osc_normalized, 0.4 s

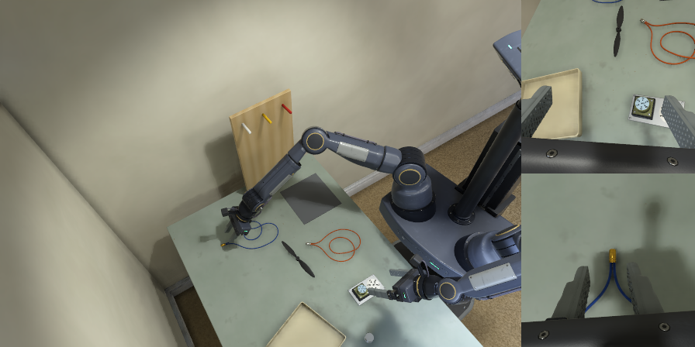R 655 -534 76, 55 -17 -82, -25 -97 3, 37. L 405 11 257, 30 -70 -65, -93 -6 -36, 110. Base. Camera 871 204 1425, -29 -53 -79, -79 60 -11

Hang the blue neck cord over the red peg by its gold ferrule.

[0.167, -0.071, -0.205, 0.101, 0.151, -0.118, 0.33, 0.000, 0.000, 0.000, 0.000, 0.000, 0.000, -1.00, 0.000, 0.000, 0.000]
